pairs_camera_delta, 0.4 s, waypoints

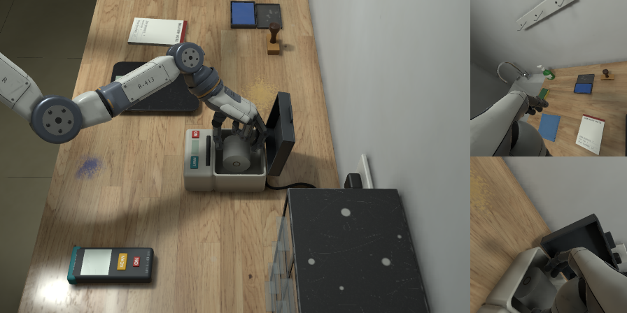R 5 -26 1088, -2 86 51, 100 1 2, 59, tips 17 9 125, 24 84 125, 6 82 125, -10 43 56, -22 42 51. L -258 -540 1059, -3 62 78, -70 55 -46, 96, tips 15 12 123, 21 -106 124, 4 -106 125, -13 -107 122, -28 -104 102. Camera 1814, 3 -62 -78

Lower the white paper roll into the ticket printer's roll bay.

R: position x=+0 y=-5 z=-7 rotation rx=+0.0 ry=-0.1 rz=+0.1 grip=+1 thumb thumb_x=-1 thumb_y=+0 thumb_z=+0 index index_x=+0 index_y=+0 index_z=+0 middle middle_x=+0 middle_y=+1 middle_z=+0 ring ring_x=+0 ring_y=-2 ring_z=+4 little little_x=+0 little_y=+0 little_z=+1 | L: position x=+0 y=+0 z=+0
